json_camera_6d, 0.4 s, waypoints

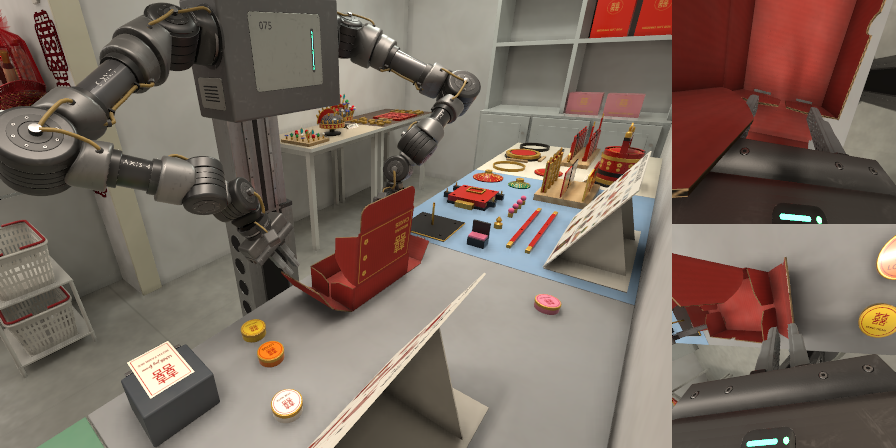R -103 96 833, 47 69 55, -55 72 -42, 13. L 147 48 1054, -12 96 24, -71 -25 66, 66. Base. Camera 577, -4 -90 -43
{"right": {"position": [-0.103, 0.096, 0.833], "rotation": [0.686, 0.104, -0.720, -0.552, 0.720, -0.421], "gripper": 0.013}, "left": {"position": [0.147, 0.048, 1.054], "rotation": [-0.691, 0.092, -0.717, -0.713, -0.246, 0.656], "gripper": 0.066}, "base": [0.000, 0.000, 0.000]}

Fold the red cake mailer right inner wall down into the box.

{"right": {"position": [-0.113, 0.149, 0.839], "rotation": [0.685, 0.100, -0.721, -0.466, 0.821, -0.329], "gripper": 0.012}, "left": {"position": [0.151, 0.058, 1.060], "rotation": [-0.693, 0.102, -0.714, -0.712, -0.253, 0.655], "gripper": 0.067}, "base": [0.000, 0.000, -0.001]}
